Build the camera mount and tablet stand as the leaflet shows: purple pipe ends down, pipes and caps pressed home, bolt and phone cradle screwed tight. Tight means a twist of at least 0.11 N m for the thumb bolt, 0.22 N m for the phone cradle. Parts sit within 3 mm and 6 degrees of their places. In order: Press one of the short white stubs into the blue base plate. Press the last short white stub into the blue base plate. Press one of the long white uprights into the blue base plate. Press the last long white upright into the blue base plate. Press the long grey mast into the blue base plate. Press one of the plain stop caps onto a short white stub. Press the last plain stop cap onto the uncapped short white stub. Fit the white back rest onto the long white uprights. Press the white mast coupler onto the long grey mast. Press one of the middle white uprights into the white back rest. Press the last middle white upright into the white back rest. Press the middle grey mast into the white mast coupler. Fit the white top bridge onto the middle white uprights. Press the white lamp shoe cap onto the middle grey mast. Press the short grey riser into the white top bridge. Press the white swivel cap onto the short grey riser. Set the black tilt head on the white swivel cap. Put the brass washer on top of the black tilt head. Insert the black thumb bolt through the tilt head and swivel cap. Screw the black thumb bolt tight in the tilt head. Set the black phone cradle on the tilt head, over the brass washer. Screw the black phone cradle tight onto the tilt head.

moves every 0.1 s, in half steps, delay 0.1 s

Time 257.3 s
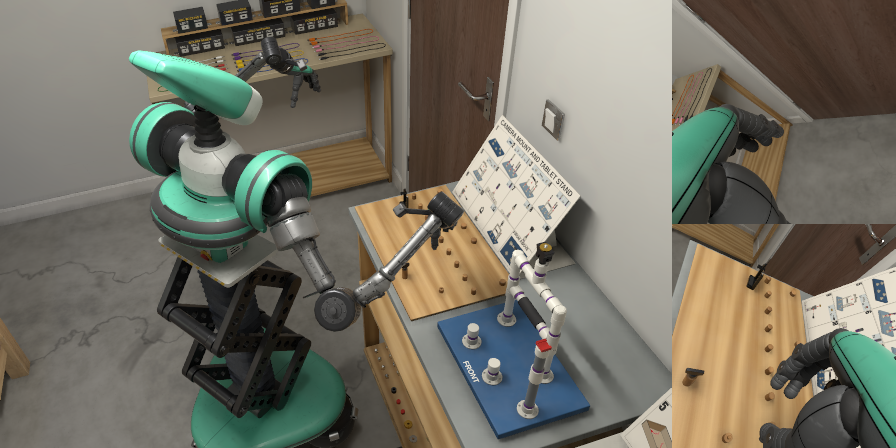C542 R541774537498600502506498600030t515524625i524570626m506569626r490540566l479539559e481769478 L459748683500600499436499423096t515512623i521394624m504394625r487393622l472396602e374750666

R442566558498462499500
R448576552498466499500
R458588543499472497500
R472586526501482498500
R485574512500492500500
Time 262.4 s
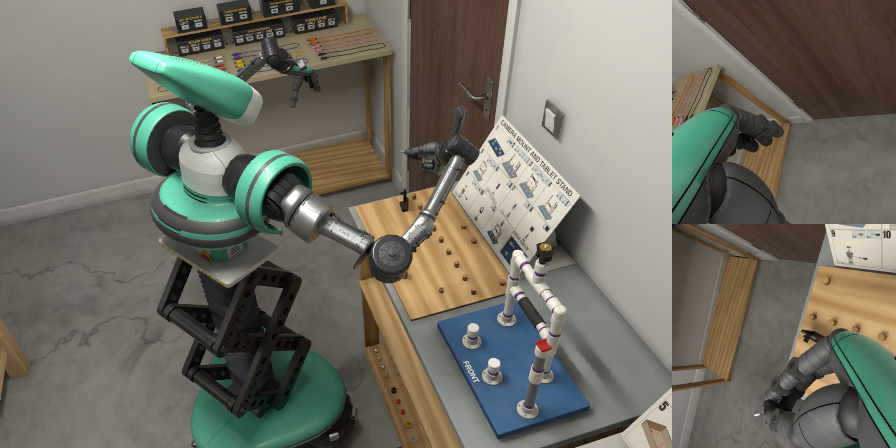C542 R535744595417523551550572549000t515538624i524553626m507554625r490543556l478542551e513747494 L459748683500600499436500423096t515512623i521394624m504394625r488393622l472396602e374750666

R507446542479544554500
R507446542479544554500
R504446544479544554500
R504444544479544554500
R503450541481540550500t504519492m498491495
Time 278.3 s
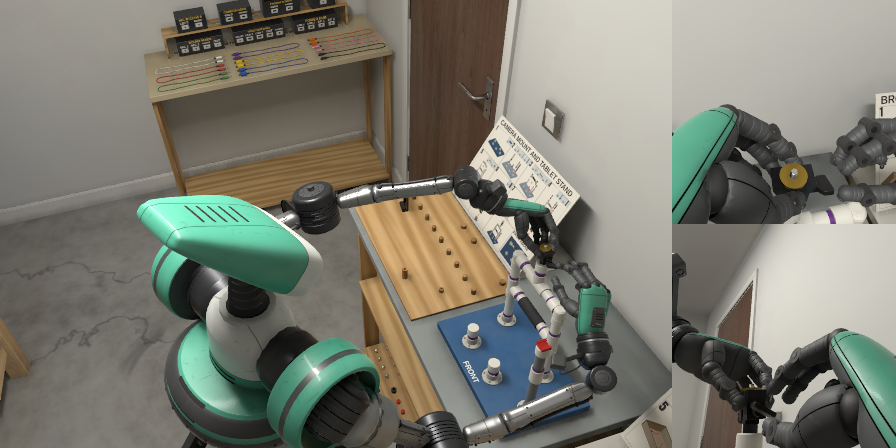C542 R600739470469511594538410523019t515530625i524564626m506563626r490540566l479539560e531778399 L595736484531576442407511465015t516468624i526439625m505437626r488444622l472443609e474719510

R486498527498508512500t500507499i500492499m500494499 Lt505464482i493522490
R494498513t500506499i500492499m500494499
R499498502499502504500t500506500i500493500m500495500
R500500500t500499500i500499500m500495500 Li504522492
R499500502499500504500t501504498i499497498m500499499
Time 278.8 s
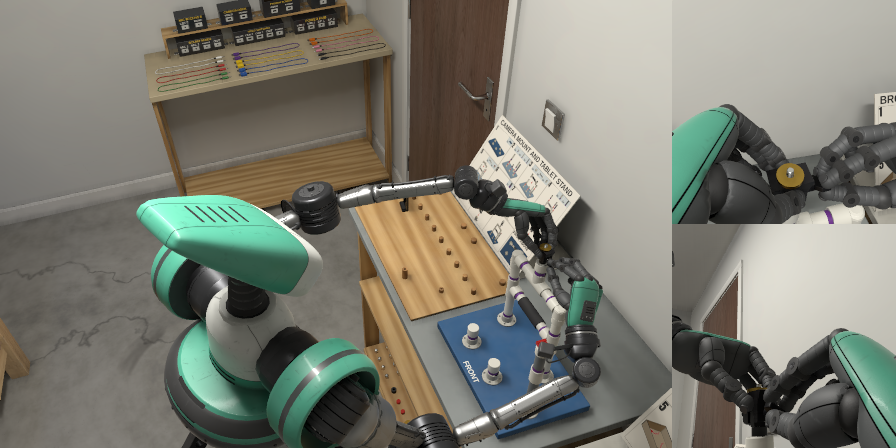C542 R598738474472510595546414523002t514537625i525554627m507555626r490540566l479539560e527782400 L595736483530576442407511465015t516467624i516438625m504438625r488445622l472443609e474719510

R498500506499500510500t502511496i498494497m499496497r500500498l500500498
R499502504491500545500t503518493i498492496m499494496r500500497 Lt503465483i501524490
R501502503482498583500t503518493i498492497l500500497
R499502502479498598500i498492497m499492496r500500497
R499502502479500597500t502515494i498491497r500500497l501500498
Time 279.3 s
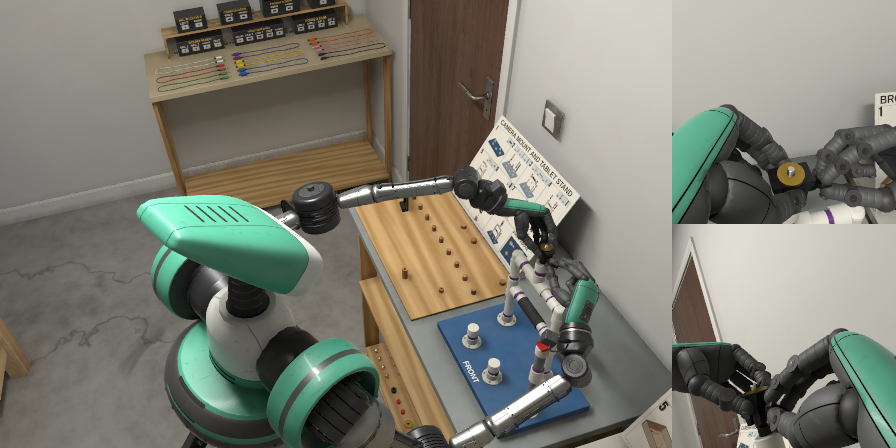C542 R598739474468507594574440530000t514539624i524554625m506555625r490540563l479540557e525784395 L595736484530576442407511465015t516467624i517437625m504438626r488445622l472443609e474719510

R499502504478500594500r500500497l501501498e518486430 Lt503466484
R499504504478500594500r500500497l501501498e522480455
R497504503479498597500
R497504503477498604500m500491496r500501497l500500498
R497504503475498610500 Lt502465483
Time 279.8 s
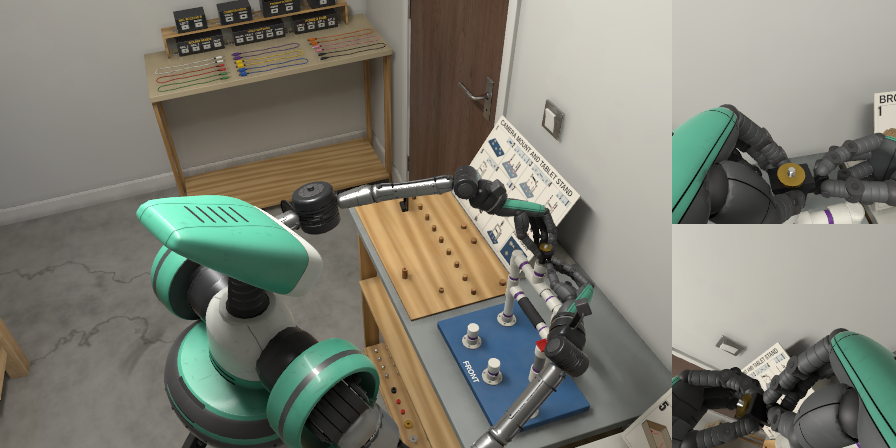C542 R598739474466496594592521534000t514540623i525553626m506555625r490540559l479540554e529780380 L595736483530576442407511465015t516467624i517438625m504438626r488445622l472443609e474719510

R497504503474500614500i497491496l500500498 L504504501
R495504502474498614500r499501498l500501498
R492502504474498614500
R493500502474498614500
R493500502474498614500t501514495i498492497r500502499l500501500
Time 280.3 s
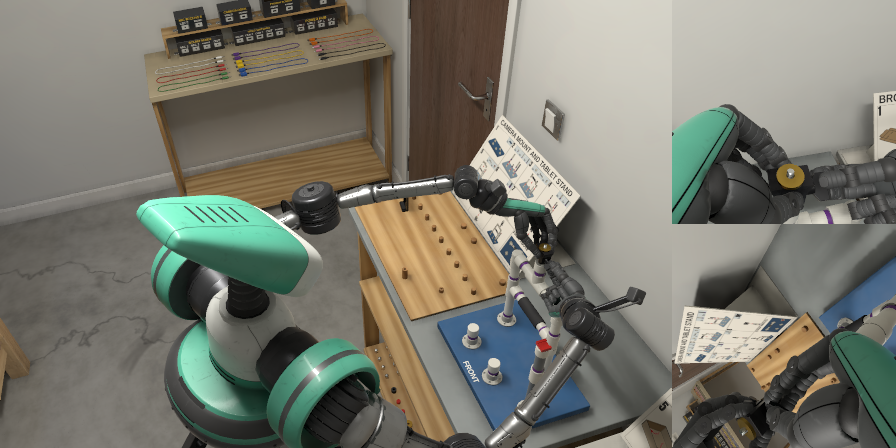C542 R598740474475488596529594519000t515540623i524553625m506555624r490542556l478541551e541768382 L595735483530576442407511465015t514468624i517438625m504438626r488444622l472443609e474719510

R493498502476496614500
R492496504476496614500
R492494504478496600500e525452538
R495494502488498559500t500516494m499493497
R495494502497498522500
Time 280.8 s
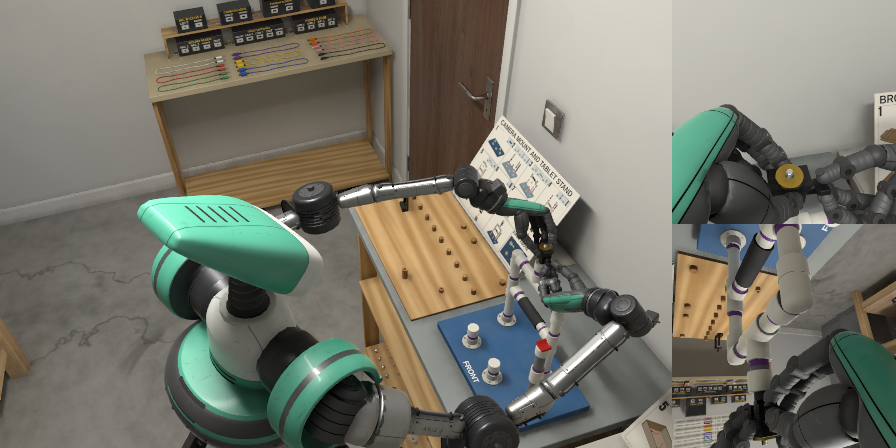C542 R598740474485490598440580499000t516538624i524553625m506554624r490543556l478542551e549756393 L595735484530576442407511465015t513468624i517438625m504437626r488444622l472443609e474719510

R495494502
hold
Rt500511496i498494498m500496498
Rt500503499i500499499m500499499
Rt500499500i500501500m500501500
Rt500499500i500502500m500502500
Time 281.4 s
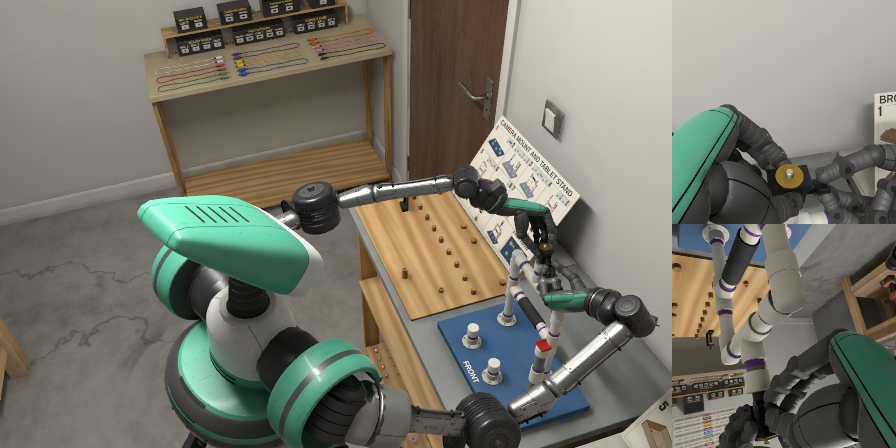C542 R597740474485490598437578498002t516537624i525554625m506554624r490543556l478542551e550754394 L595735484530576442407511465015t513468624i517438625m504437626r488444622l472443609e474719510

Rt499498500i500502500m500502500 Lt503465484i503524490m501514493
R500498500t499498500i500502500m500502500
Rt499494500i500508500m500506501r500499502l500499501
Rt500495500r500496504l501498505
Ri499506500m500505501r500499505l500499503
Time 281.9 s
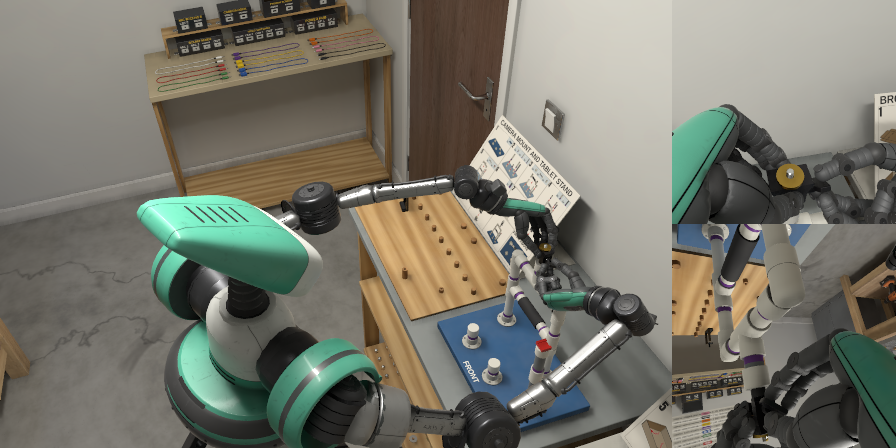C542 R597739475485490598437578498009t515534624i525558626m506558625r490543556l478542551e550754394 L595735483530576442407511465015t514468624i516438625m505438625r488445622l472443609e474719510

Rt500499500i499502500r500499503l501498505
Rr500501504l500499504
R501500498
R503500492499500496500r500500503
R505500479501500492500r500500502l501500501e502496471
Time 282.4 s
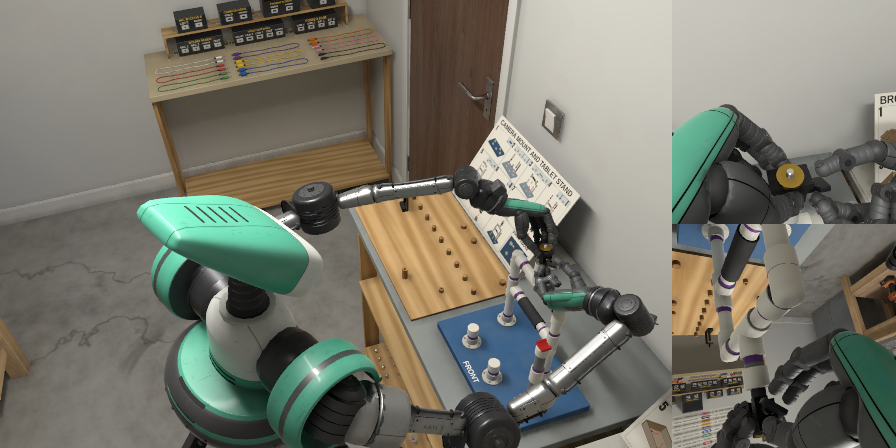C542 R597739474485490598438578498018t515530624i524563626m506563626r490541563l478539558e550754393 L595735483530576442407511465015t514468624i516438625m505438625r488445622l472443609e474719510

R508500471505500479500e501498454
R508502475514502441500r500499501 Li504525489m500514493
R506502487520502405500r500499501l500500501
R503500497523500390500
R502498501524500388500r500500501e464550458
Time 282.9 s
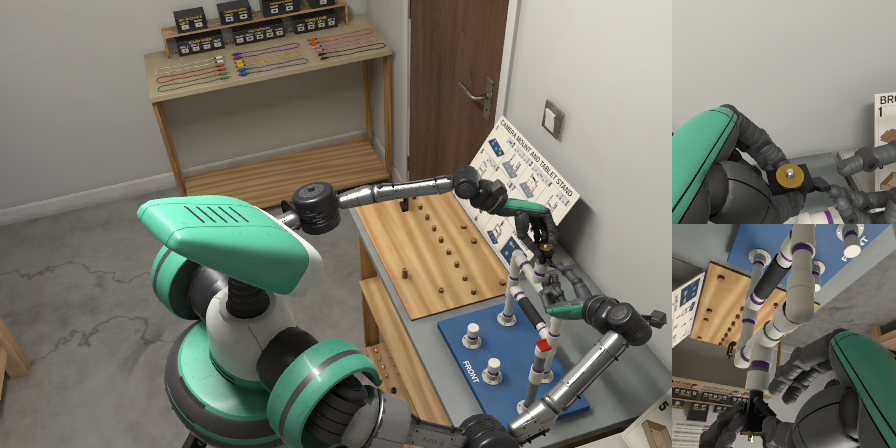C542 R599740469481488598472596507018t515530624i524563626m506563626r490540565l479539559e548757383 L595735483530576442407511465015t514468624i515438625m504438625r488445621l472443609e474719510

R502498501526500388500
R504498499526500386500 Lt501465484i504525489m501513494
R504498499526502386500
R503498499526502388500 Li502523490
R500496500526502388500 Li497517493m500514493
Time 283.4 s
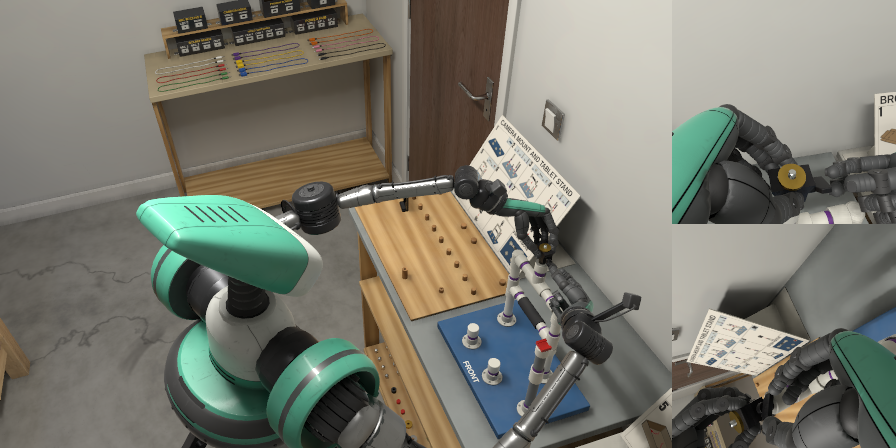C542 R599739470469491595565571528018t515530624i524563626m506563626r490540566l479539560e538770374 L595736484530576442407511465015t514468624i523440625m504437625r488445622l472443609e474719510

R503498499525502390500
R503498499523502396500 Li499520492
R504500501522502404500
R502500501522500406500
R502500501522500404500e482518589 Lt503465484i498519493
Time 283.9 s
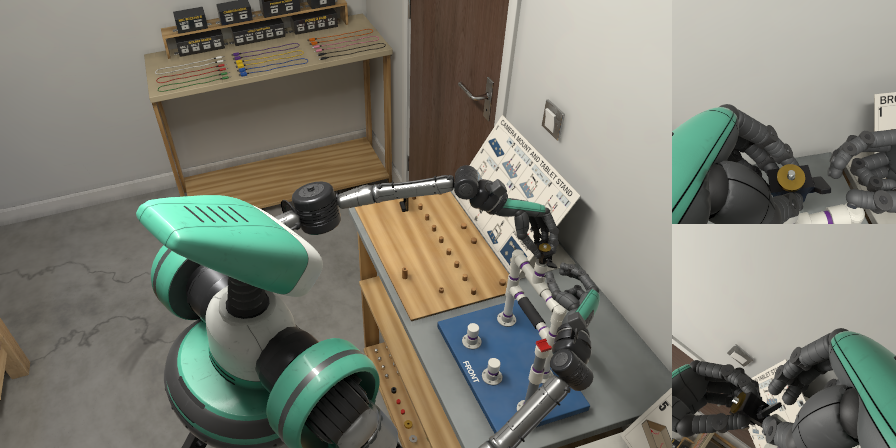C542 R599739469466503594592482534018t515530624i524563626m506563626r490540566l479539560e527782379 L595735483530576442407511465015t513468624i523439625m503437625r488445622l472443609e474719510

R500500500524500398500
R499500502524500392500
R499500502520502412500
R500498500512500453500
hold
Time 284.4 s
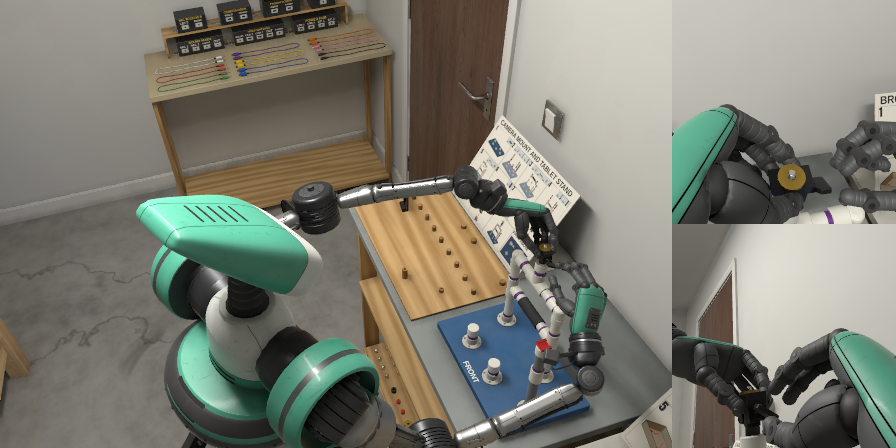C542 R599739469473510596540411521018t515530624i524563626m506563626r490540566l479539560e528781400 L595735484530576442407511465015t514468624i524439626m503437625r488445622l472443609e474719510

R500500500
hold
hold
Lt504465484i496519492
R502502501
hold
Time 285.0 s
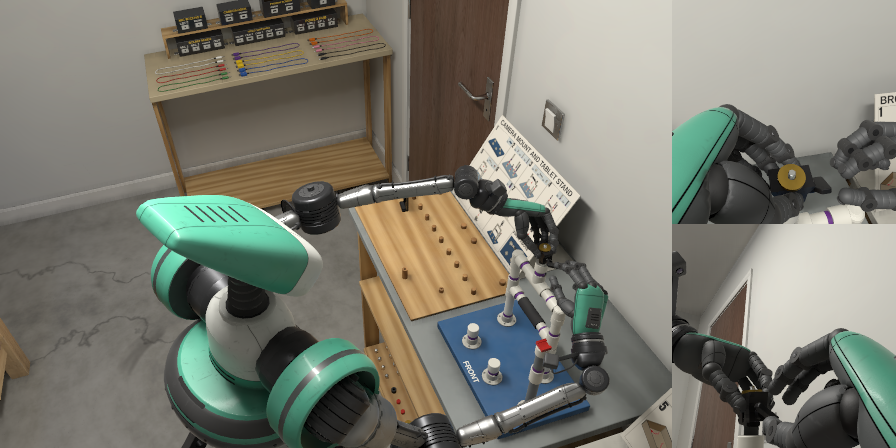C542 R599739469472510596539410521018t515530624i524563626m506563626r490540566l479539560e528781400 L595735483530576442407511465015t514468624i523439626m503437625r488445622l472443609e474719510

Li499522490
hold
hold
R498500518495500520500t500505500i500494500m501494500
R495500534491500537500
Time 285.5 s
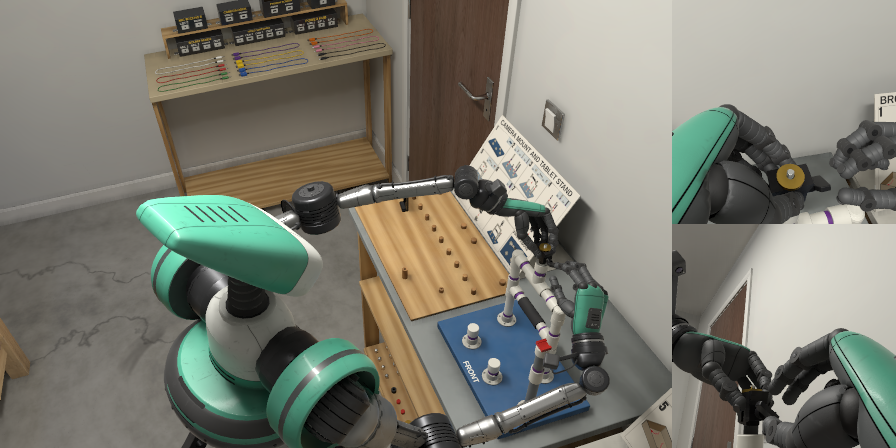C542 R599739470472510596539411521018t515531624i524563626m506563626r490540566l479539560e528781400 L595735483530576442407511465015t514468624i520438625m503438625r488445622l472443609e474719510

R493500532493500532500t500505500i500494500m500494500
R497500514497502516500t500505500i500494500m500494500
R499500504t500504500i500494500m500494500
R500502500497500508500t500505500i500494499m500494499
R502502501490498541500t500504499i499498499m499497498l500500499
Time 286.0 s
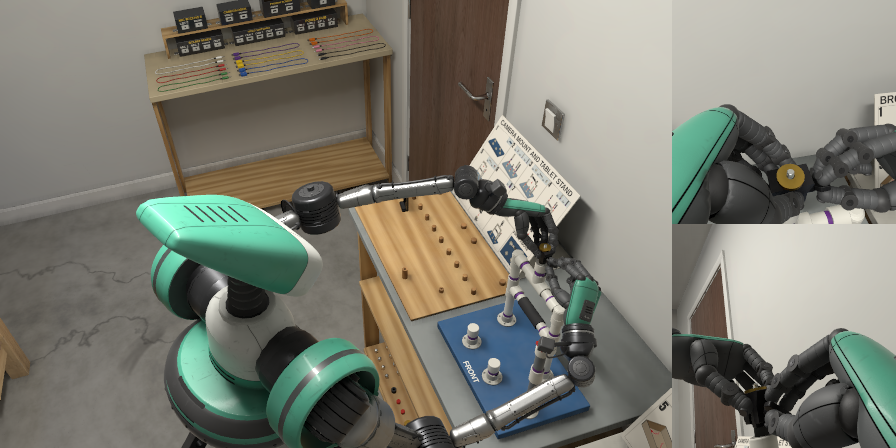C542 R598739475471509595555421525003t515537625i524555626m507555626r490540566l479539560e525783399 L595735483530576442407511465015t514468624i520438625m503438625r488445621l472443609e474719510

R501502503482498578500t501511496i498496498m499494496r500500497l500500498
R499502502479500597500t502517493i498493497m499491495l501500497
R500502500479502597500i498491496m499491495r500500497
R499502502480500595500m499491495r500500497l501501497e521484439
R499502502479498597500r500500497
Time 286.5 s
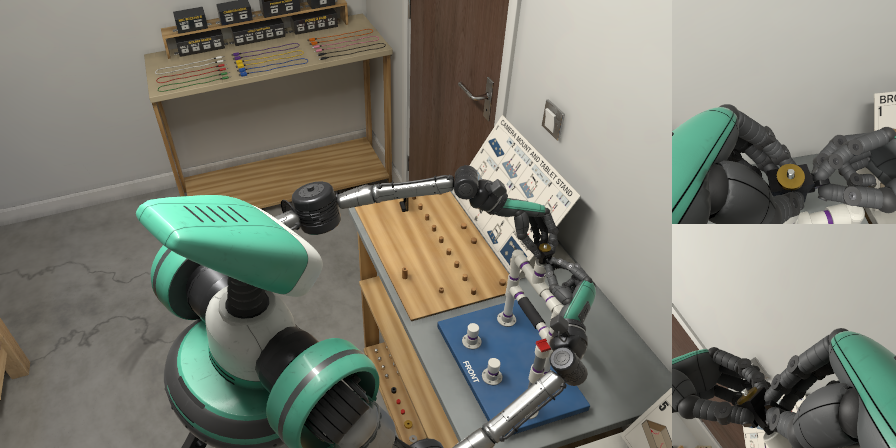C542 R598739475466502594592480533000t515539624i524554626m506554626r490540563l479539557e527782383 L595736483530576442407511465015t514468624i520438625m503438625r488445621l472443609e474719510

R499504502478498600500r500500497l500500498
R499502502475498603500r500500497l500500498
R497502501474498607500
R496502501475498610500r500501497l500501498
R496502501475500610500
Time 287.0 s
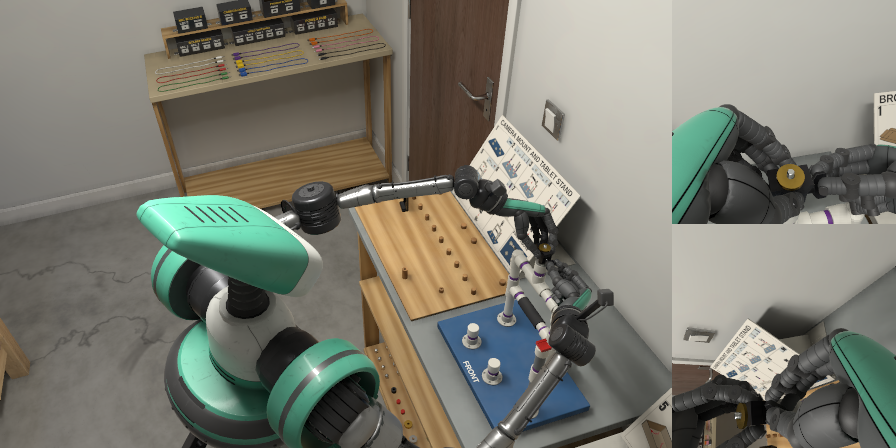C542 R598739475468492594575558530000t515539624i524554625m506554625r490540559l479540554e535775379 L595735483530576442407511465015t514468624i520439625m503438625r488445621l472443609e474719510

R495502502476498608500
R496500501476498608500t501514494r499501499l500501498
R496498501476498608500
R496498501476498608500
R495498502477498609500m500492497r500502499
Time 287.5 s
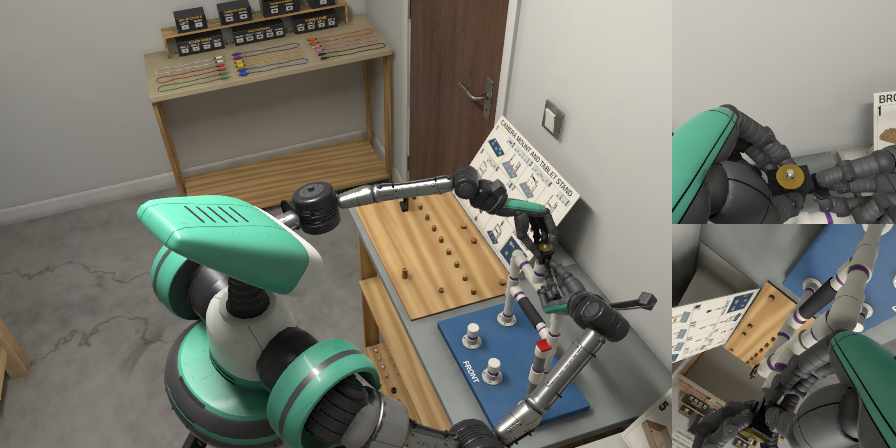C542 R598740475479488597492599511000t516539624i523554625m506554625r490542557l478542551e546762387 L595735483530576442407511465015t514468624i520439625m503438625r488445622l472443609e474719510

R495496502482498589500e519458530
R496496501490498547500
Rt500516494i498492497m499494497
hold
hold
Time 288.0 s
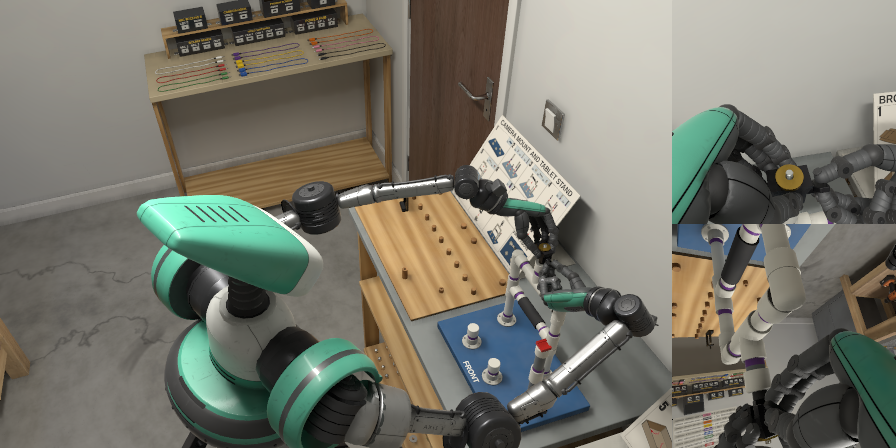C542 R597740475485491598437578498000t516538624i523554625m507553625r490543556l478542551e550754393 L595735483530576442407511465015t513468624i520439625m503437625r488444622l472443609e474719510

Rt499509497i499496498m500497498
Rt500501500i500499500m500499500
Rt500499500i500501500m500501500
Rt500499500i500502500m500502500
Rt499499500i500502500m500503500
R502500501t499498500i500503500m500503500
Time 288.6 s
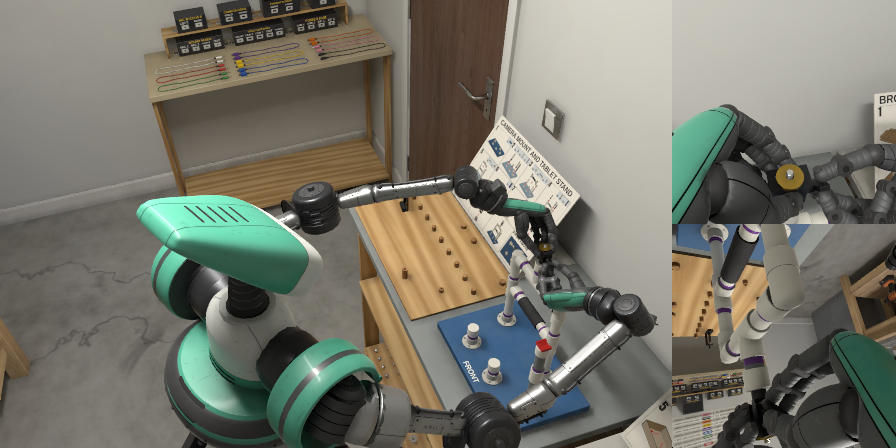C542 R597739475485490598437578498004t517536624i523555625m507554625r490543556l478542551e550754393 L595735483530576442407511465015t514468624i520439625m503438625r488445622l472443609e474719510

Rt499493499i500507500m500508500r500499502l500499501
Rt499494500r500498506l501498505
Rt499497500r500499504l500498504
Rr500498506l500500504
Rr500499505l500499504
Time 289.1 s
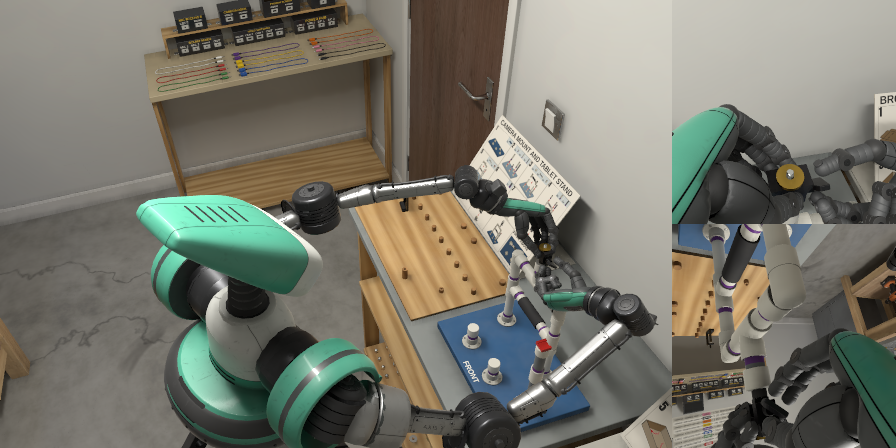C542 R597739475485490598438578498018t515530624i523562625m507563625r490542560l479540554e550754393 L595735483530576442407511465015t514468624i520439625m503438625r488445621l472443609e474719510

R501500498l501499504
R503500491501500496500
R506500477501500492500r500500501
R507500473506500470500l500500501e500502456
R507502481515500433500e492516438
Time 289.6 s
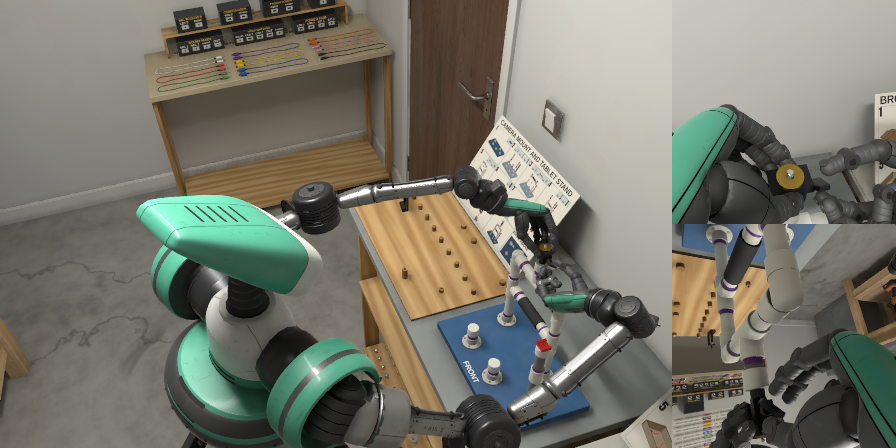C542 R598739472485490598441581499018t515530624i523563625m507563625r490541566l479539559e550755389 L595735483530576442407511465015t514468624i520439625m503438625r488445621l472443609e474719510

R505502491521500402500e480530434
R503500497526500388500e469546449
R504498499526500386500
R504498501524502388500
R504498499524502388500
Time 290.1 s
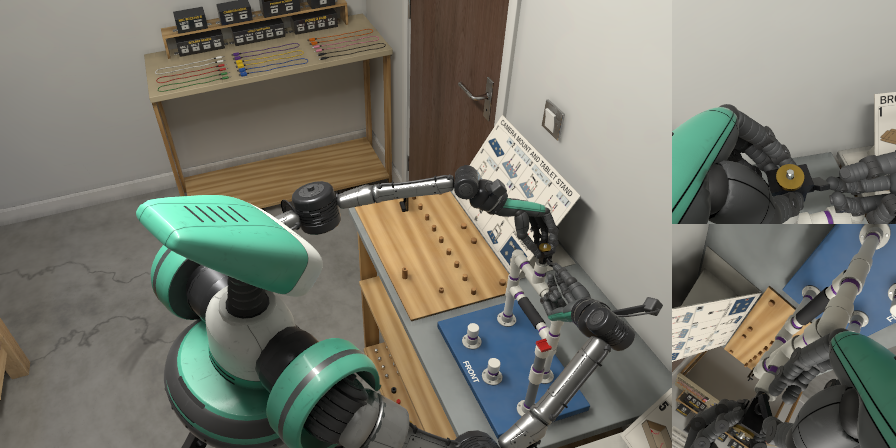C542 R599740470475488596516597517018t515530624i523563625m507563625r490541566l478539560e544763378 L595735483530576442407511465015t514468624i520439625m503438625r488445621l472443609e474719510

R503496499526502386500
R503498499526500386500
R502498501526502388500
R504498499524502392500
R503498499524502398500
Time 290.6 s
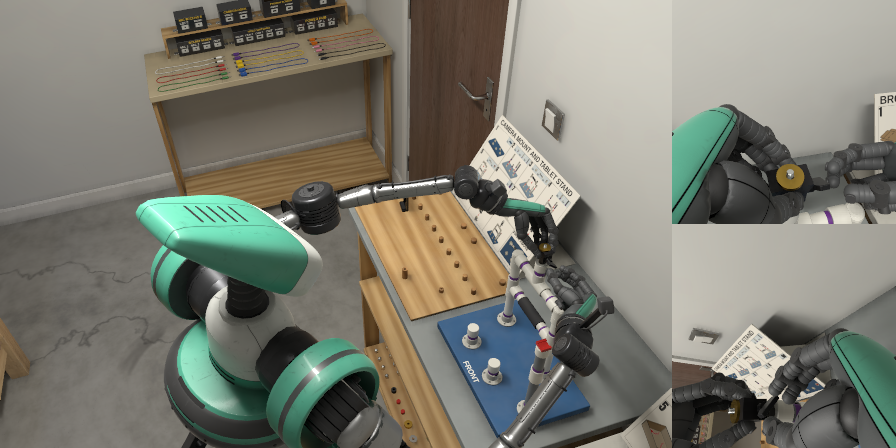C542 R599739470466497594588533533018t515530624i523563625m507563625r490541566l478539560e532776373 L595735483530576442407511465015t514468624i520438625m503438625r488445621l472443609e474719510

R503500499522502404500
R502502501524502407500
R502498501522500406500e483518592
R502500501521500402500
R499500502524500394500
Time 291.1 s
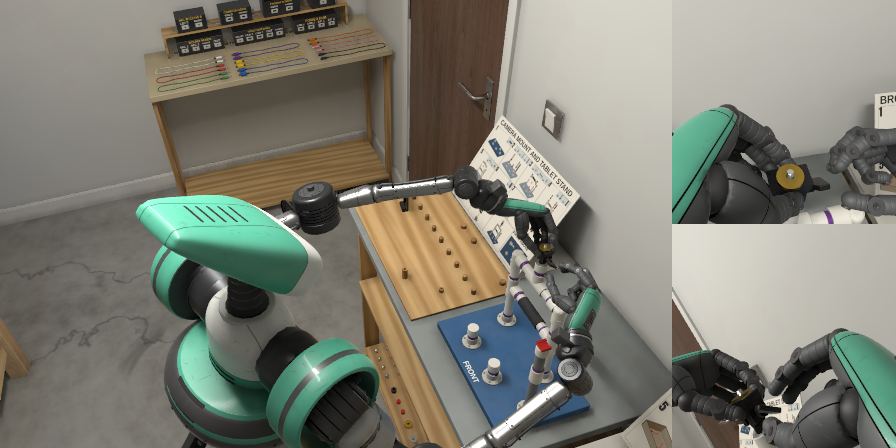C542 R599739470468507594579447531018t515530624i523563625m507563625r490541566l478539560e525784388 L595735483530576442407511465015t514468624i520438625m503438625r488445621l472443609e474719510

R499500502520500416500
R499498502511500457500
hold
hold
R499500502497500508500
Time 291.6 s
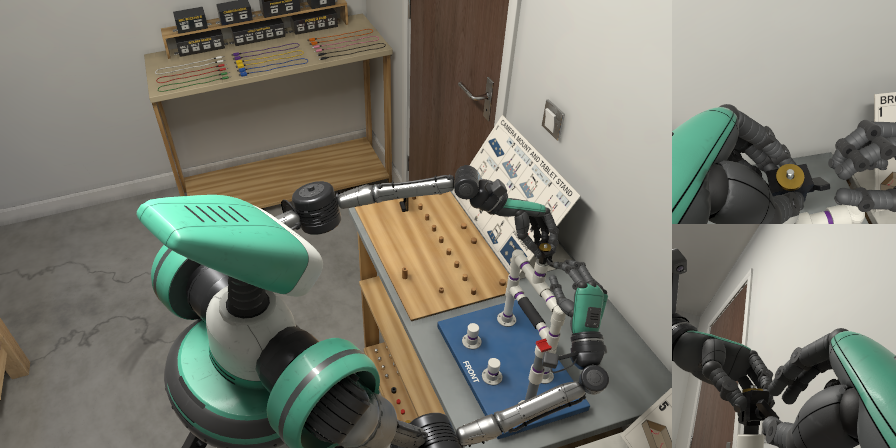C542 R599739470473511596538410521018t515530624i523563625m507563625r490541566l478539560e528781400 L595735483530576442407511465015t514468624i520438625m503438625r488445621l472443609e474719510

R499502516492500535500t500505500i500495500m500496500
R496502530487500561500
R495500528489500551500i500495500m500496500
R495500513494500523500t500504500i500495500m500496500
R499500504t500504500i500495500m500496500 Lt503466485i500523490m502514495
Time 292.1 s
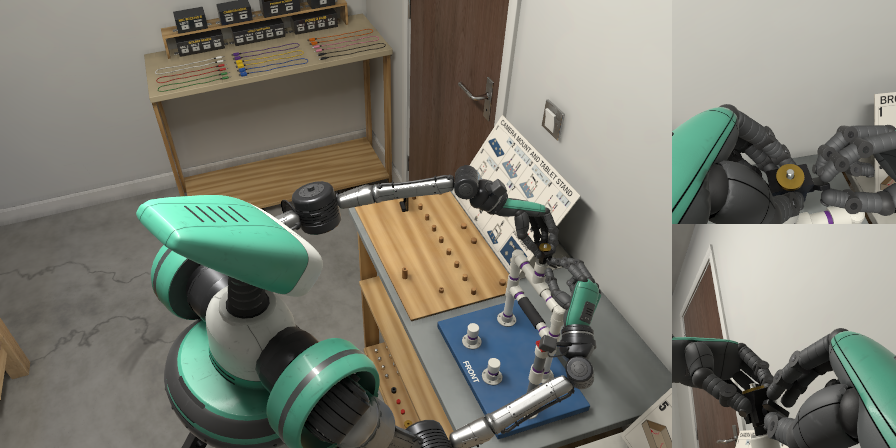C542 R598739475469509595564428527008t515535624i523558625m507559625r490541566l478539560e525783397 L595735483530576442407511465015t514468624i520438625m503438625r488445621l472443609e474719510

R502502501499500508500t500504500i500495500m500496500
R502500501493500538500t500504500i500500499m500495500e504502453
R501500503484500571500t500504499i500498499m499499500e519488388 Lt502466485i496521491
R499502502481500586500t501511496i499496498m499497498r500500498l500501498e534466366
R497502501480500588500t502516493i498492497m499494496r500500497l501500497
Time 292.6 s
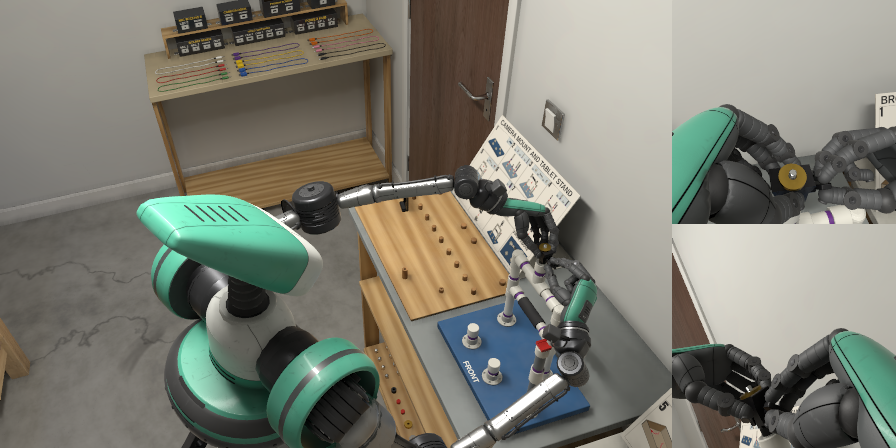C542 R598739475467506594580449531003t515537625i524554625m507555626r490541566l478539560e526783386 L595736484530576442407511465015t515468624i524439625m504437626r488445622l472443609e474719510

R499502504482500589500t502516493i498492497m500492496l501501497
R499502504481498593500i498491497r500500497l501501497 Lt504466485i498522490
R499504504479498598500r500500497
R497504503476498606500t502515495l500500498
R497504503474498614500r500500497l500500498 Li503524490
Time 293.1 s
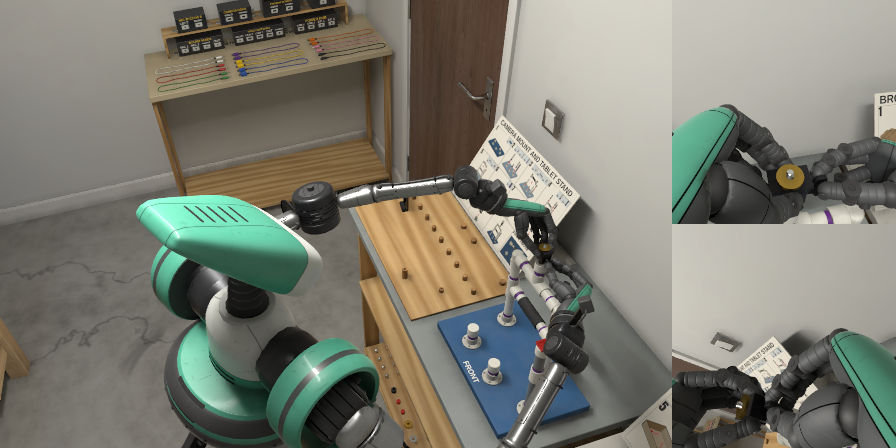C542 R598739475467495594587537533000t515540623i523554625m507556625r490541561l479540555e538766365 L595735483530576442407511465015t514468624i516439625m504438626r488445621l472443609e474719510

R497502503472498617500
R495502502472498619500r500501497l500501498
R495500502474498620500
R493500502474496620500
R492498504474496620500r500501498l500501499e531460564
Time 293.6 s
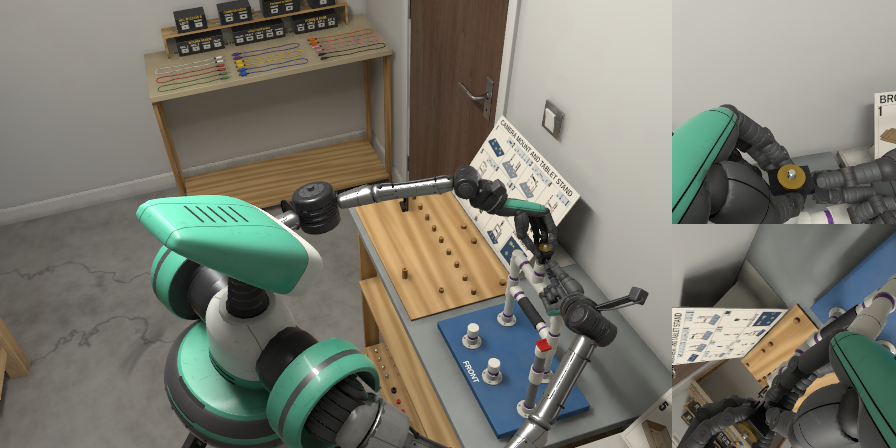C542 R598740475477488596519597517000t515539624i523553625m507555625r490541558l479541552e547756371 L595735483530576442407511465015t514468624i519439625m504438626r488445622l472443609e474719510

R492496504474496618500
R495496502479498597500
R495496502490498554500
hold
hold
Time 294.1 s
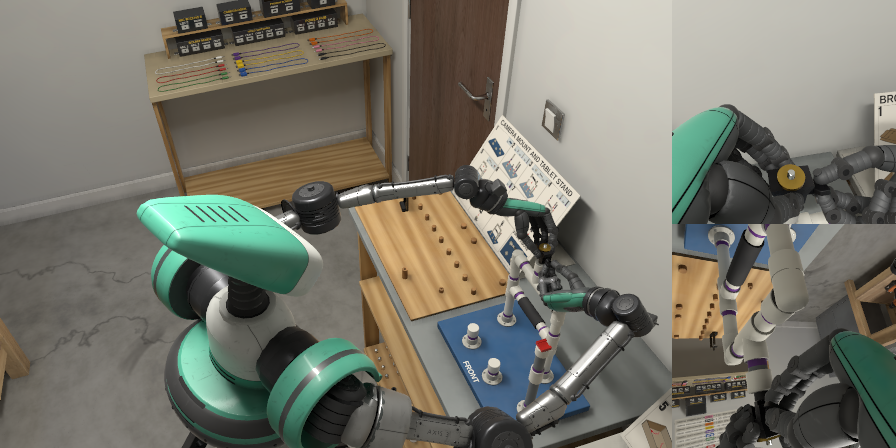C542 R598740475486491599438579498000t515539624i523553625m507555624r490542556l478542551e552749384 L595735484530576442407511465015t514468624i519439625m504438626r488445622l472443609e474719510

hold
Rt500509497i499496499m499496499
Rt500501500i500499500m500499500
Rt500499500i500501500m500501500
Rt500499500i500502500m500502500
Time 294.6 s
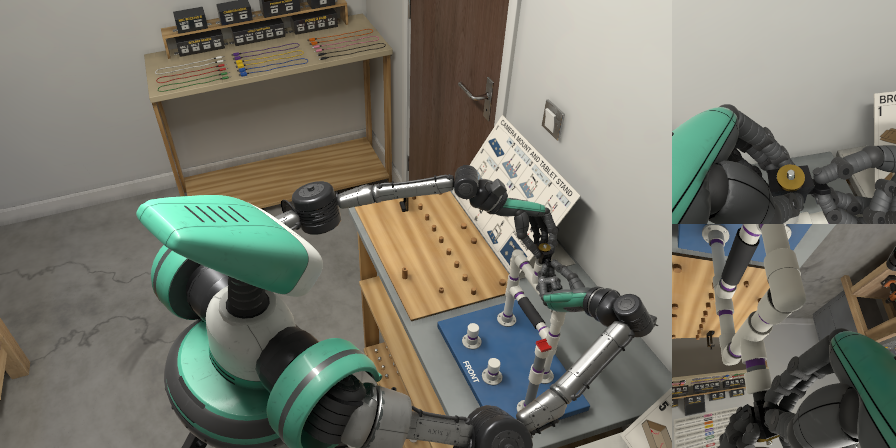C542 R597740474486491599437578498003t516536625i523554626m507555625r490542556l478542551e552749385 L595735483530576442407511465015t514468624i519439625m504438626r488445622l472443609e474719510

Rt500499500i500503500m500503500
Rt500498500i500503500m500503500
Rt500494499i500508500m500506500r500498502l500499501
Rr500498506l500498505
Rl500499503
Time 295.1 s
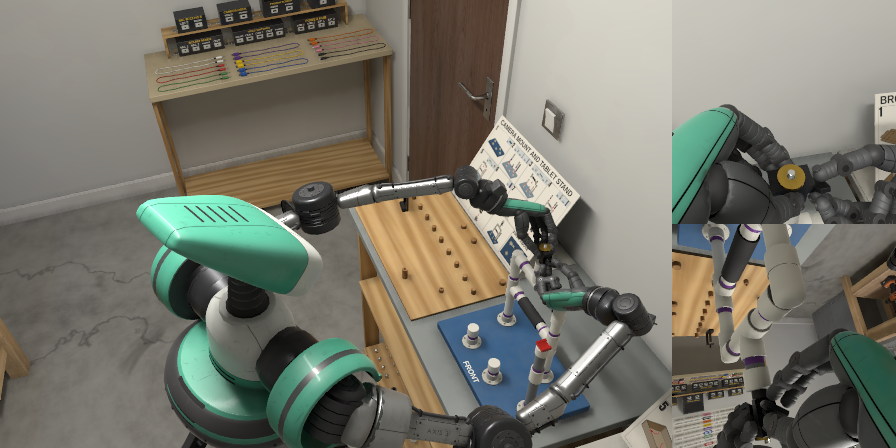C542 R597740475485490598438578498013t516532624i523560626m507560625r490541557l478541552e552749385 L595735484530576442407511465015t514468624i519439625m504438626r488445622l472443609e474719510

Rt499499500m500502500l501498504
Rr500500502l501498503
R501500498r500500502
R503500491501500496500r500500502l500500502
R506500477501500492500r500500502 Lt502466485i501523490m500514493
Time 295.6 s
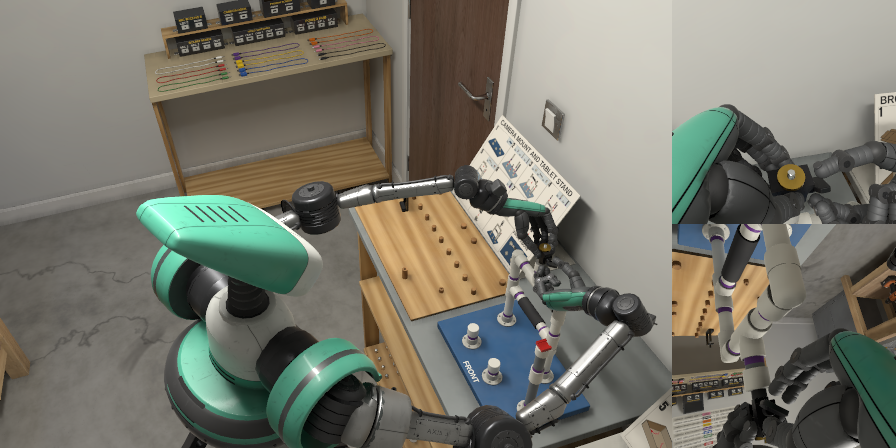C542 R597740475485490598438578499018t515530624i523563626m507563625r490540563l479538558e552749385 L595735484530576442407511465015t514468624i519439625m504438626r488445622l472443609e474719510

R507500473506500470500r500500502l500500501
R507502481515500433500l500500501
R505500491521500402500
R503500497524500388500e474522428
R503498499526500386500
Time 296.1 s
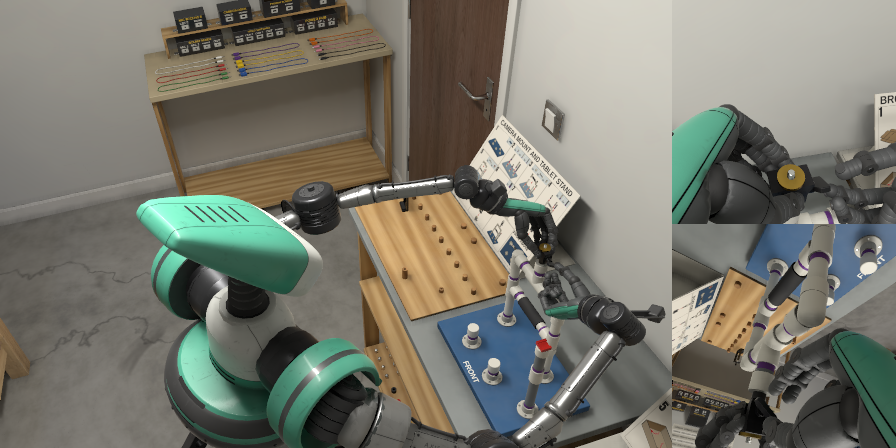C542 R598740470478488597496599512018t515530624i523563626m507563625r490540565l478539559e548753371 L595735484530576442407511465015t514469624i519439625m503439625r488445622l472443609e474719510

R504498499526500386500
R504498501526502388500
R502496501526502388500
R502496501526502388500
R503498499525502390500
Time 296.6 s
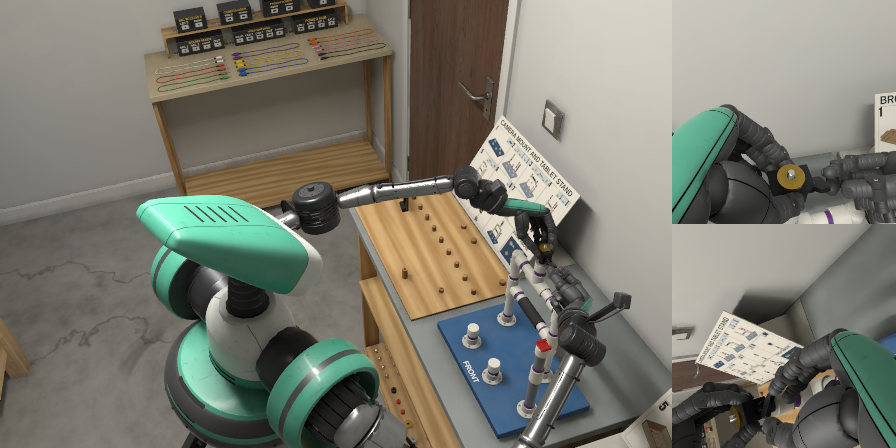C542 R598739470467494594580552531018t515530624i523563626m507563625r490540565l478539559e539763361 L595735483530576442407511465015t514469624i519439625m503439625r488445622l472443609e474719510

R503498499526502395500
R505498498523502402500
R505500498521502408500e455576588
R504500499520502410500e454572622
R502502501521502408500e460552641
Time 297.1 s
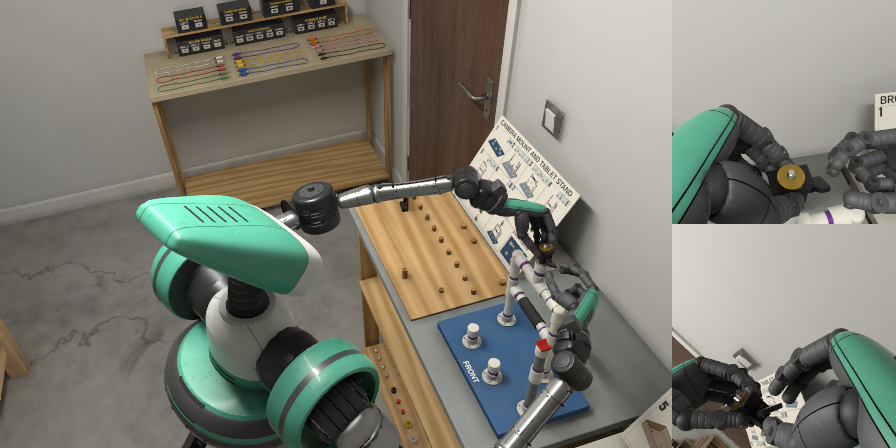C542 R599739470466504594590474534018t515530624i523563626m507563625r490540565l478539559e530777371 L595735483530576442407511465015t514469624i519439625m503439625r488445622l472443609e474719510

R499500502523500402500e482520627
R497500501524500394500
R497500501521500408500 Lt500466485
R500498500511500449500
R500500500503500484500
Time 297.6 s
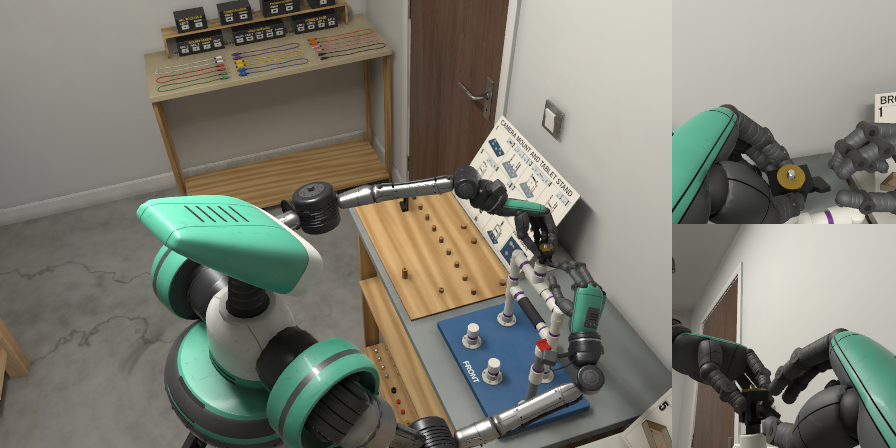C542 R599739470473511596539410521018t515530624i523563626m507563625r490540565l478539559e528781400 L595735484530576442407511465015t514469624i519439625m503439625r488445622l472443609e474719510

hold
R500500500
R499500508497500509500t500504500i500494499m500496500
R496500524493500525500i500494499
R495500532493500532500t500504500i500495500m500496500
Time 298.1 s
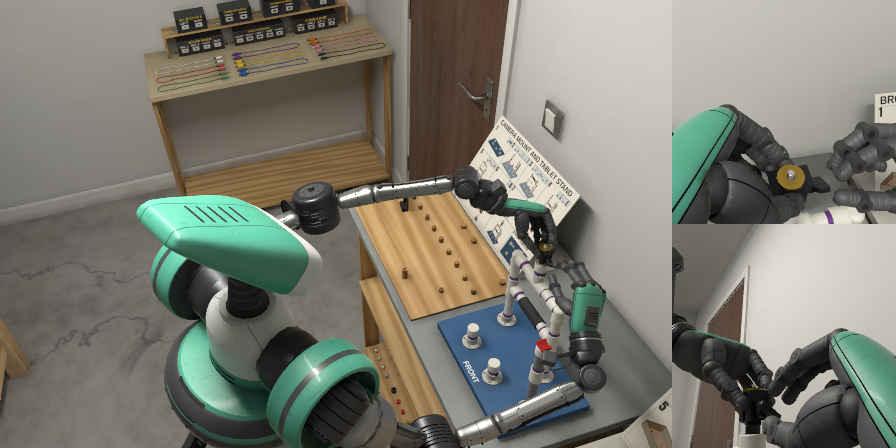C542 R598739471472511596542412522014t515532624i523560625m507562625r490540565l478539559e528781399 L595735483530576442407511465015t514469624i519439625m503439625r488445622l472443609e474719510

R497500522497500522500t500504500i500497500m500496500
R499500508499500510500t500504500i500496500m500496500
Rt500504500i500495500m500496500
R502502501495500520500t500504500m499495500
R502502501487500555500t500499500i500501500m499495500
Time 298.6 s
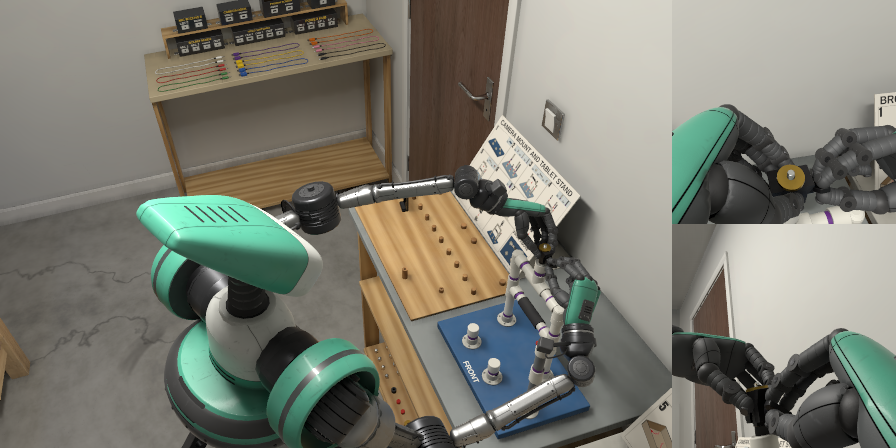C542 R598739475471509595555420525003t515537624i524555626m507556625r490540565l478539559e526783399 L595735483530576442407511465015t514469624i519439625m503439625r488445622l472443609e474719510

R501502503481500585500t501505498i499498499m499498499
R499502502480500595500t501512496i499494498m500496497r500501498l501501498
R499502502479500597500t502518493i498490496m500494495r500500497
R499502502479498597500t501516494m500492496l501501497
R499502502479498598500r500500497
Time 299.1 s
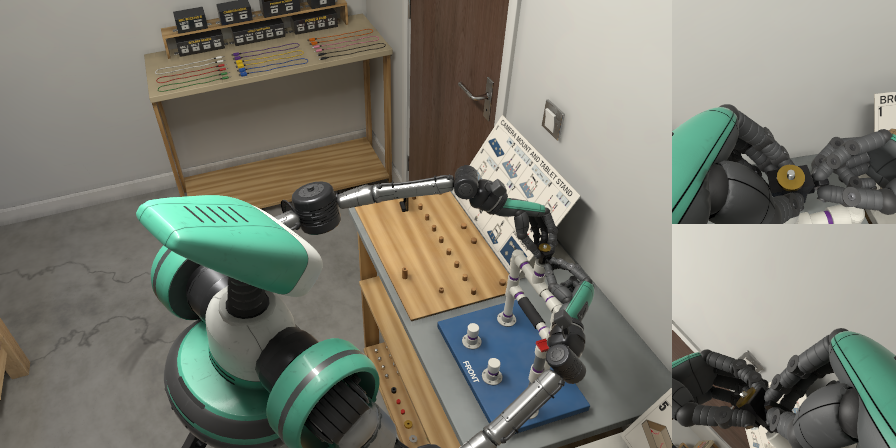C542 R598739475466501594594492534000t515539624i523554625m507556625r491540563l479540557e528782381 L595735483530576442407511465015t514469624i519439625m503439625r488445622l472443609e474719510

R499502502478498602500r500500497l500500498
R499504502476500606500l500500498
R497502501476500608500r499500497l500500498
R497502501475498610500
R497502501475498610500r500501497l500501498
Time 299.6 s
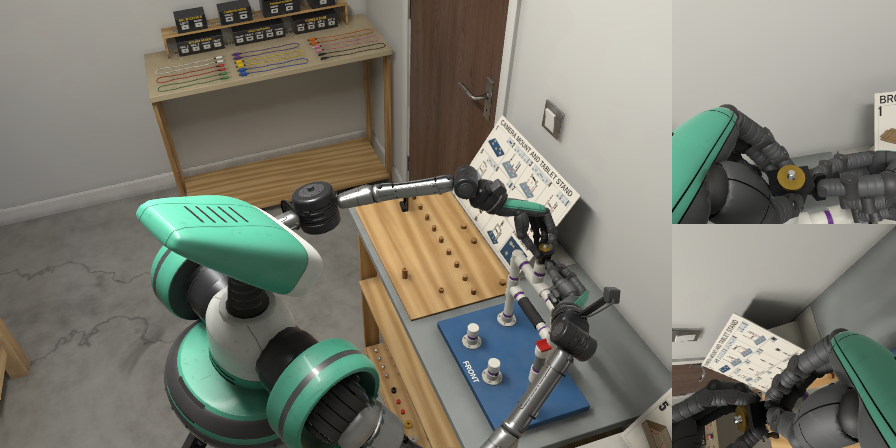C542 R598740475470491595566570528000t515539624i523554625m507555625r490540559l479540554e536773377 L595735483530576442407511465015t513469624i519439625m503439625r488444622l472443609e474719510

R497502503475498610500 Lt503465485m502514493
R497500503477498609500
R495500502477498609500r499501499l500501498
R496498501476498608500
R495498502476498608500 Lt502465484
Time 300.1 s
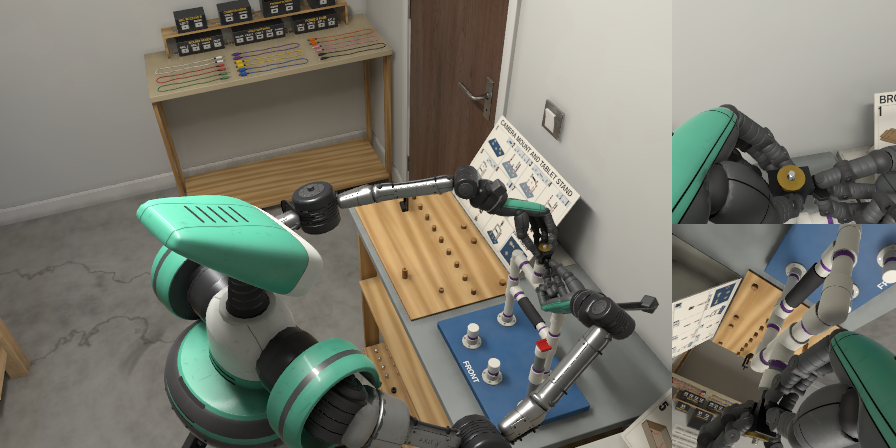C542 R597740475482488598468595505000t515539624i523554625m507555625r490542557l478542551e548758389 L595735483530576442407511465015t513469624i519440625m505438625r488444622l472443609e474719510

R497498503483498579500r500502499
R497498503494500536500
R499498502499500508500
hold
hold
